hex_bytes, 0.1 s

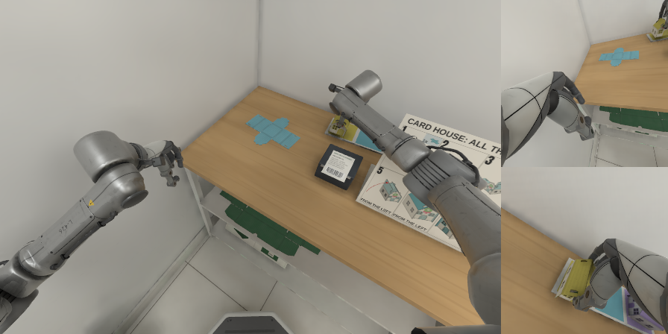R 363 583 710, -8 100 4, 55 1 84, 46, tips 12 8 133, 16 93 132, 7 48 71, -11 45 63. L -200 512 386, 26 97 0, -2 0 -100, 17, tips 16 -27 123, 17 -75 124, 7 -47 80, -11 -44 72. Base. Head -1 51. Camera 1467, 0 78 62, 100 0 0

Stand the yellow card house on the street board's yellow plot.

7DC84B83C800803823B34800800800800800800800800800800800800800800800800800800D5A800800800800800800800800800800800800800800800800800
